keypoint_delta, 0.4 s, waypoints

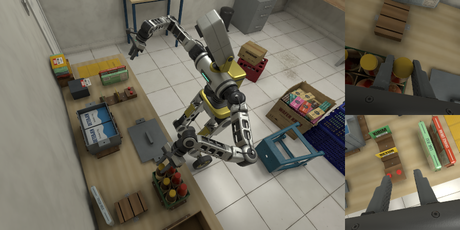R -193 772 1008, -49 85 -19, -34 1 94, 37. L 26 860 317, -52 79 -32, -52 0 85, 29. Base. Camera 1067, 7 81 59, 100 -9 0

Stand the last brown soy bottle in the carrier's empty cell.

R501500501 L500546500505500491495500509 B500500500
